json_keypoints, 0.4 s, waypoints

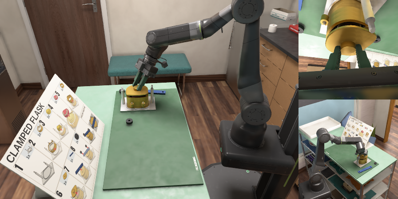R 591 -7 114, 40 38 -83, -69 72 0, 31. Base. Camera 353 864 652, 17 -81 -56, -98 -19 -2
{"arm": {"points": [542.6, -52.3, 213.9, 608.2, -25.3, 113.8, 573.0, 11.5, 113.7]}, "base": [0.0, 0.0, 0.000]}

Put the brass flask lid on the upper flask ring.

{"arm": {"points": [540.2, -51.9, 206.1, 595.5, -14.6, 105.8, 581.8, 0.0, 105.7]}, "base": [0.1, -0.1, -0.001]}
